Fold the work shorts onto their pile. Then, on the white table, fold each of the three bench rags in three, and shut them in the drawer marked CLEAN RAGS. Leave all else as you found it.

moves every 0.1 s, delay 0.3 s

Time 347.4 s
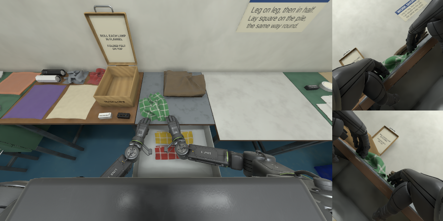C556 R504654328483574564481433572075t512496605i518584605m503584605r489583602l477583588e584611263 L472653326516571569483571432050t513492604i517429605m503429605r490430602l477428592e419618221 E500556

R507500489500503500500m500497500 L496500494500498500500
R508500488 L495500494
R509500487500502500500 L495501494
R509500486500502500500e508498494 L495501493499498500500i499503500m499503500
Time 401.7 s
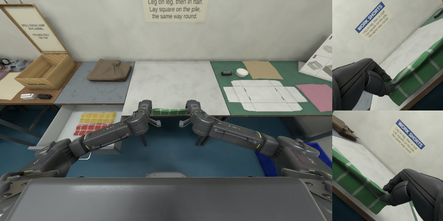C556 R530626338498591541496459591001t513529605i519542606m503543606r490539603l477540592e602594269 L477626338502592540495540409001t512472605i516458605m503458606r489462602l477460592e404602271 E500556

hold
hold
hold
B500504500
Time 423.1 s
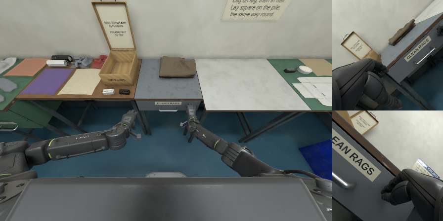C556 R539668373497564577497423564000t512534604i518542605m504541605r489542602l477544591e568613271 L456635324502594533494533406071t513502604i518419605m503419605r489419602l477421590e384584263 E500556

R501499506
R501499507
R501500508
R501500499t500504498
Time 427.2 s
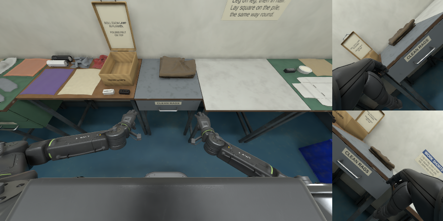C556 R545644327498588547496453588069t513498604i517578607m503581605r490582603l477582589e605602239 L456636324502595533494533406071t513502604i518419605m503419605r489419602l477421590e384584263 E500556

Ri500504498
Ri500504498
Ri500504498
Ri500504498
Ri500503498
Ri500503498
Ri500503498
Ri501504498
Ri501504498
Ri500504498
Ri500504498
Ri500503498
Ri500503498
Ri500503498
Ri500504498
Ri500504498
Ri501504498
Ri501504498
Ri500504498
Ri500503498
Ri500503498
Ri500503498
Ri500504498
Ri500504498
Ri500504498
Ri501504498
Ri501504498
Ri500503498
Ri500503498
Ri500503498
Ri500504498
Ri500504498
Ri500504498
Ri500504498
Ri500503498
Ri501503498
Ri501503498
Ri501504498
Ri500504498
Ri500504498
Ri500504498
Ri500504498
Ri500503498
Ri500503498
Ri500503498
Ri500504498
Ri500504498
Ri500504498
Ri500504498
Ri501504498
Ri501503498
Ri500503498
Ri500503498
Ri500504498
Ri500504498
Ri500504498
Ri500504498
Ri500503498
Ri500503498
Ri501503498
Ri501504498
Ri500504498
Ri500504498
Ri500504498
Ri500504498
Ri500503498
Ri500503498
Ri500503498
Ri501504498
Ri501504498
Ri500504498
Ri500504498
Ri500503498
Ri500503498
Ri500503498
Ri500504498
Ri500504498
Ri501504498
Ri501504498
Ri500504498
Ri500503498
Ri500503498
Ri500503498
Ri500504498
Ri500504498
Ri500504498
Ri500504498
Ri501504498
Ri501503498
Ri501503498
Ri500503498
Ri500504498
Ri500504498
Ri500504498
Ri500504498
Ri500503498
Ri500503498
Ri500503498
Ri500504498
Ri500504498
Ri500504498
Ri501504498
Ri501504498
Ri500503498
Ri500503498
Ri500503498
Ri500504498
Ri500504498
Ri500504498
Ri500504498
Ri500504498
Ri501503498
Ri501503498
Ri500503498
Ri500504498
Ri500504498
Ri500504498
Ri500504498
Ri500503498
Ri500503498
Ri501503498
Ri501504498
Ri500504498
Ri500504498
Ri500504498
Ri500504498
Ri500503498
Ri500503498
Ri500503498
Ri500504498
Ri501504498
Ri501504498
Ri501504498
Ri500504498
Ri500503498
Ri500503498
Ri500503498
Ri500504498
Ri500504498
Ri500504498
Ri500504498
Ri500503498
Ri500503498
done
